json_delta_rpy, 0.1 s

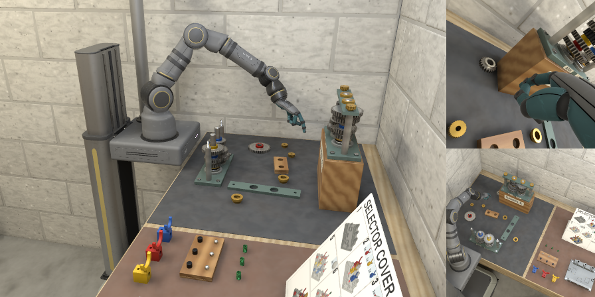R 565 78 957, 4 -4 -100, 80 -59 6, 0, tips 28 66 79, 24 92 102, 4 34 53. Base. Camera 584 -1289 1478, -19 89 -41, 98 20 0

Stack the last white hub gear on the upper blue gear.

{"arm": {"position": {"x": 6.2, "y": -0.8, "z": -1.0}, "rotation": {"roll": 0.0, "pitch": -0.1, "yaw": 1.1}}}
